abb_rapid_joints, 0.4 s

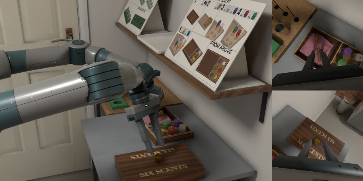R joints 110 21 -118 94 -92 86 -49, 680 -188 108, 20 -37 -91, -88 -48 0, 50. L joints 92 17 -100 69 73 -84 97, 800 156 44, 28 25 -93, 68 -73 0, 26. Torso joints 572. Base. Camera 324 -1124 751, 27 88 -39, 95 -30 -1
T_ROB_R: MoveAbsJ [110.0,21.2,-117.5,94.1,-91.7,85.7,-48.9], vmax, fine, tool0;
T_ROB_R: g_MoveTo 49.8;
T_ROB_L: MoveAbsJ [91.7,16.6,-100.1,68.6,72.6,-83.6,97.3], vmax, fine, tool0;
T_ROB_L: g_MoveTo 25.8;
Set_torso [571.8];
Set_base [0.0,0.0,0.0];

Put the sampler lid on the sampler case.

T_ROB_R: MoveAbsJ [109.9,21.2,-117.5,94.1,-91.8,85.7,-48.9], vmax, fine, tool0;
T_ROB_L: MoveAbsJ [97.3,33.2,-100.3,95.3,70.5,-81.9,91.7], vmax, fine, tool0;
Set_torso [572.7];
